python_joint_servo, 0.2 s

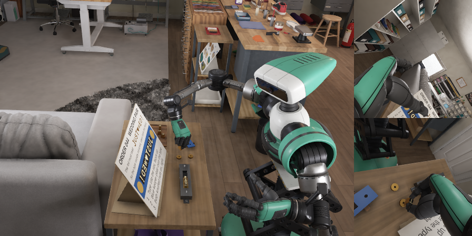R joints 100 49 -87 95 115 -82 -81, 497 -144 72, 12 -8 -99, -55 83 -13, 2, tips 15 35 124, 16 61 126, 6 44 68, -10 41 60, -21 40 55. L joints 2 34 70 128 96 -63 71, 401 445 377, 65 -75 11, -76 -65 1, 96, tips 15 12 123, 21 -106 124, 4 -106 125, -13 -107 122, -28 -104 102. Torso joints 151. Base. Camera 678 1100 1029, -10 -84 -54, -99 9 6
right.servo_j([1.739, 0.852, -1.513, 1.656, 2.014, -1.424, -1.415])
right.gripper.move(0.002)
right.move_thumb(0.015, 0.035, 0.124)
right.move_index(0.016, 0.061, 0.126)
right.move_middle(0.006, 0.044, 0.068)
right.move_ring(-0.010, 0.041, 0.060)
right.move_little(-0.021, 0.040, 0.055)
left.servo_j([0.035, 0.596, 1.228, 2.237, 1.673, -1.094, 1.238])
left.gripper.move(0.096)
left.move_thumb(0.015, 0.012, 0.123)
left.move_index(0.021, -0.106, 0.124)
left.move_middle(0.004, -0.106, 0.125)
left.move_ring(-0.013, -0.107, 0.122)
left.move_little(-0.028, -0.104, 0.102)
torso.move(0.151)
base.move(0.000, 0.000, 0.000)

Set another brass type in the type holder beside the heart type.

right.servo_j([1.747, 0.655, -1.517, 1.597, 2.010, -1.530, -1.607])
right.gripper.move(0.000)
right.move_thumb(0.015, 0.040, 0.123)
right.move_index(0.016, 0.056, 0.124)
right.move_middle(0.006, 0.044, 0.069)
right.move_ring(-0.010, 0.041, 0.061)
left.servo_j([0.036, 0.595, 1.228, 2.236, 1.674, -1.094, 1.236])
